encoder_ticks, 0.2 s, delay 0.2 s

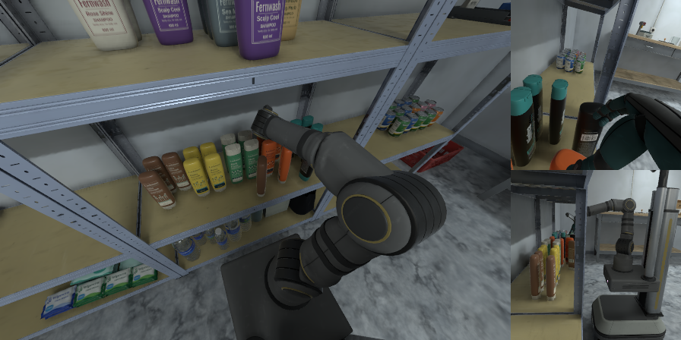R joints -53 -17 -52 118 -67 75 143, 414 -185 241, 47 -25 -85, -37 -93 7, 66, tips 13 0 105, 18 79 106, 3 78 106. Torso joints 173. Base. Camera 12 129 639, 61 -24 -75, -37 -93 0
1450,1859,1455,3394,1291,2896,3678,66,13,0,105,18,79,106,3,78,106,173,0,0,2048

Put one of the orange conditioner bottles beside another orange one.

1426,1953,1419,3347,1362,2874,3691,66,13,-1,105,18,79,106,3,78,106,173,0,0,2048
